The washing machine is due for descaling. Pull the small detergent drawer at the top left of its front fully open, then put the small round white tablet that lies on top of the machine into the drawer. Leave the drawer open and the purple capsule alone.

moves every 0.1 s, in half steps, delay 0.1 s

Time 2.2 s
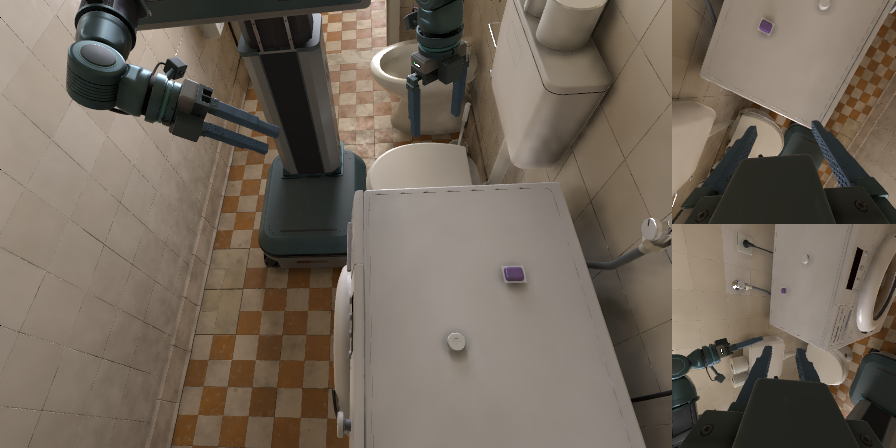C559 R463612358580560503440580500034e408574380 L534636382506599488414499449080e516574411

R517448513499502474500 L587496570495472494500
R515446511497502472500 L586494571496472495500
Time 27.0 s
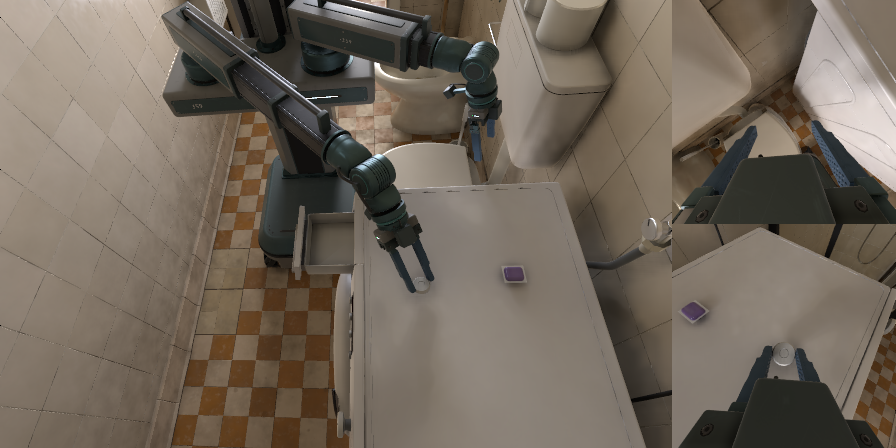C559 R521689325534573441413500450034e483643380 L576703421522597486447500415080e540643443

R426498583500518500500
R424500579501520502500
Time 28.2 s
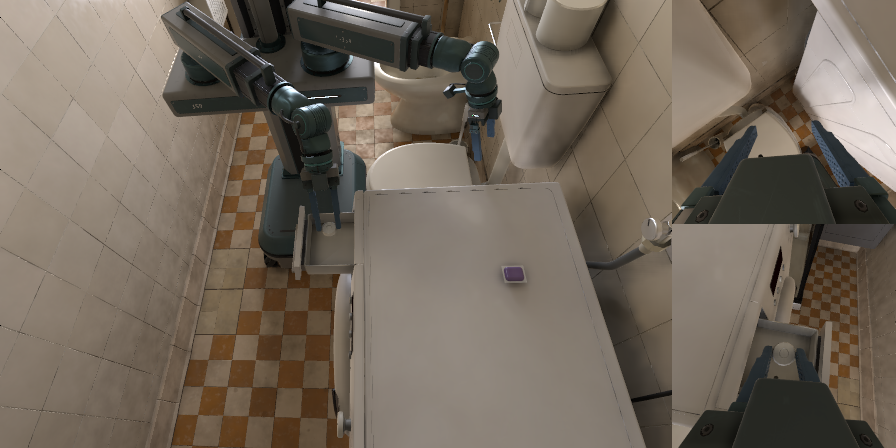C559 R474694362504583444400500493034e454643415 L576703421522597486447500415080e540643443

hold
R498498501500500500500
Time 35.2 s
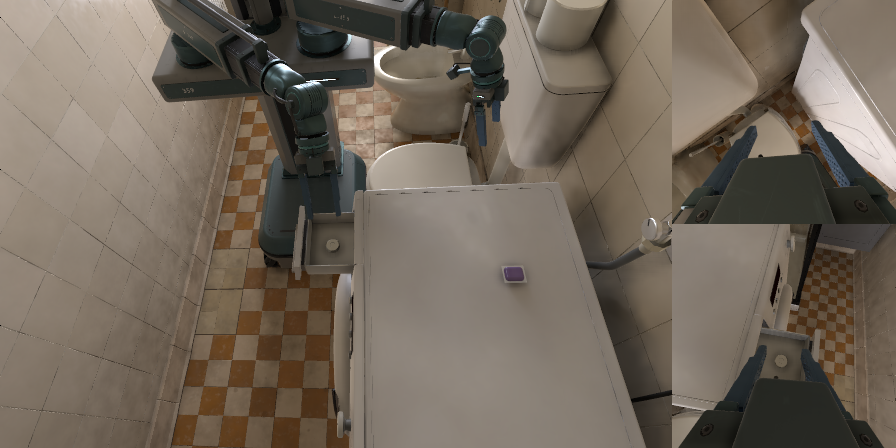C559 R473680362504583444400500493050e454628415 L576689421522597486447500415080e540628443

hold
hold
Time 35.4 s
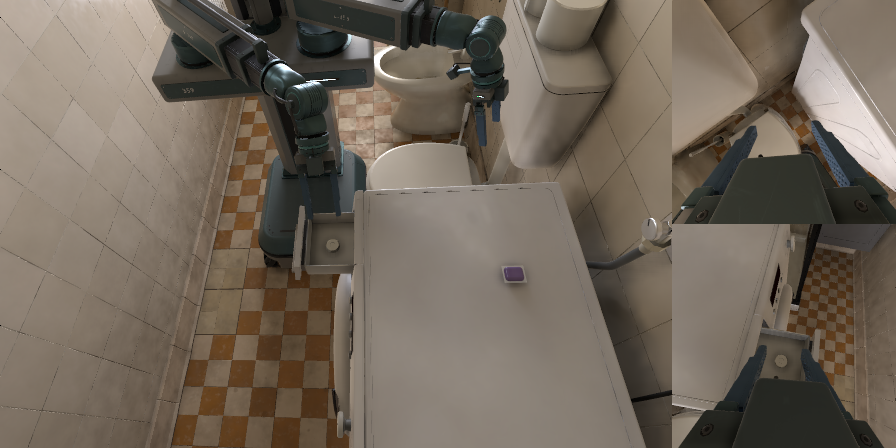C559 R473680362504583444400500493050e454628415 L576689421522597486447500415080e540628443

hold
hold
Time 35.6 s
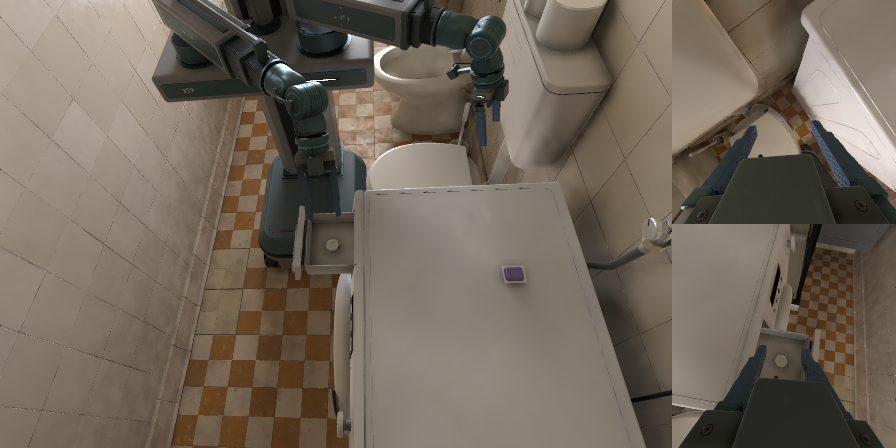C559 R473680362504583444400500493050e454628415 L576689421522597486447500415080e540628443

done
